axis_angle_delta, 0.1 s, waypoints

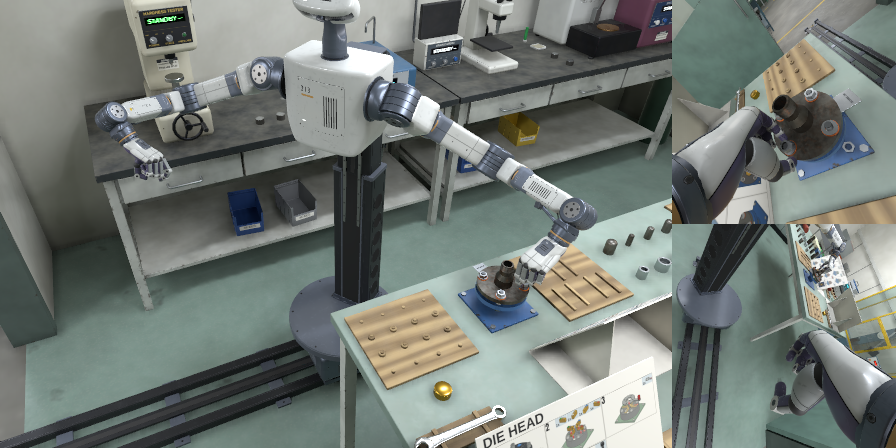R 440 -421 1018, 24 9 -97, -36 93 0, 22, tips 16 21 107, 17 72 108, 7 44 74, -10 40 66, -22 39 60. L 164 673 912, 0 0 -100, -87 49 0, 16, tips 15 -26 124, 15 -69 126, 6 -44 74, -10 -40 66, -21 -39 59. Base. Camera 1307 775 1906, -67 -41 -61, -52 85 -1

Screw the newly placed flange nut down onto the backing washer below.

right position: 0.0 0.0 0.0; rotation: 0.12 0.61 -0.78 0.4; gripper: 2.3; thumb: 0.0 0.0 0.1; index: 0.0 0.1 0.0; middle: 0.0 0.0 0.0; ring: 0.0 0.0 0.0; little: 0.0 0.0 0.0
left position: -0.9 -0.5 0.0; rotation: -0.43 0.77 0.47 0.1; gripper: 1.6; thumb: 0.0 0.0 0.0; index: 0.0 0.0 0.0; middle: -0.1 0.0 -0.1; ring: 0.0 0.0 0.1; little: 0.0 0.0 -0.1
base: 0.0 0.0 0.0
